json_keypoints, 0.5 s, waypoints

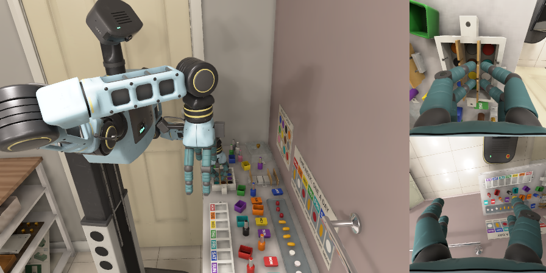R 364 -305 456, 0 0 -100, 0 100 0, 112, tips 19 -66 131, 19 66 131, -19 66 131, -19 -66 131. L 338 257 40, 10 2 -99, -98 -15 -11, 6, tips 19 12 130, 19 -11 131, -19 -11 130, -19 11 131. Base. Camera 468 -841 831, -15 87 -46, 99 14 -5
{"right": {"points": [364.4, -304.9, 575.8, 364.1, -370.6, 455.7, 364.3, -238.9, 455.9], "thumb": [18.6, -65.9, 131.2], "index": [18.6, 65.7, 131.2], "middle": [-18.6, 65.7, 131.2], "ring": [-18.6, -65.7, 131.2]}, "left": {"points": [325.2, 253.7, 159.5, 324.7, 254.7, 38.8, 350.4, 258.5, 41.5], "thumb": [18.5, 11.7, 129.9], "index": [18.6, -10.6, 131.1], "middle": [-18.6, -10.9, 130.3], "ring": [-18.6, 11.2, 130.8]}, "base": [0.0, 0.0, 0.000]}

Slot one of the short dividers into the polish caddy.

{"right": {"points": [364.6, -304.7, 575.8, 364.3, -370.4, 455.7, 364.6, -238.7, 455.9]}, "left": {"points": [327.4, 253.8, 181.5, 323.9, 254.3, 60.4, 355.6, 259.0, 63.8], "thumb": [18.5, 14.0, 130.9], "index": [18.6, -14.4, 131.2], "middle": [-18.6, -13.8, 131.4], "ring": [-18.6, 13.9, 130.8]}, "base": [0.2, 0.1, 0.000]}
